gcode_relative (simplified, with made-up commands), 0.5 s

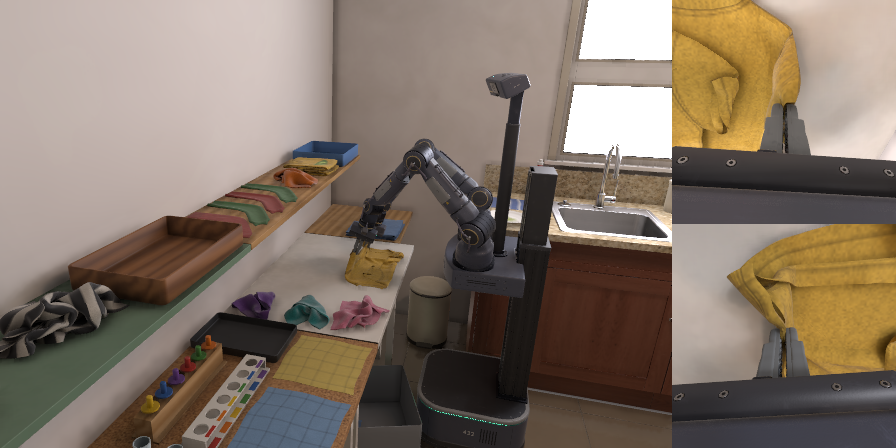R 555 -144 798, 27 0 -96, -96 -1 -27, 4. L 553 83 855, 31 -3 -95, 95 5 31, 2. Base. Camera 70 2009 1670, 27 -90 -33, -96 -29 1

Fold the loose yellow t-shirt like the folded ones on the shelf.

T1 G91 G1 X-17.5 Y-0.3 Z-13.0 A0.1 B-5.8 C0.0 S5.7
T2 G91 G1 X-68.5 Y-3.0 Z-39.0 A4.7 B-5.2 C-6.1 S1.4
